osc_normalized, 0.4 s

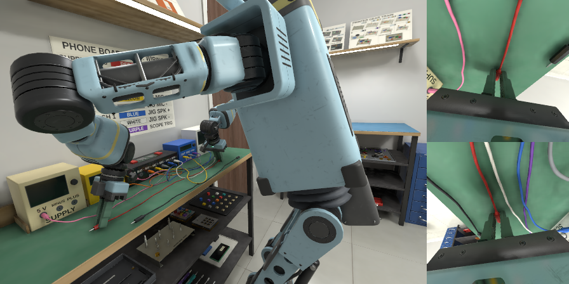R 399 -221 815, 2 -42 -91, 100 6 0, 11. L 408 420 815, 1 42 -91, -100 1 0, 11. Base. Camera -157 659 1143, 54 -81 -22, -84 -54 -6

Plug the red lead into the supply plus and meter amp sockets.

[-0.014, 0.052, 0.043, 0.000, 0.000, 0.000, 0.99, -0.010, -0.052, 0.044, 0.000, 0.000, 0.000, 1.00, 0.000, 0.000, 0.000]
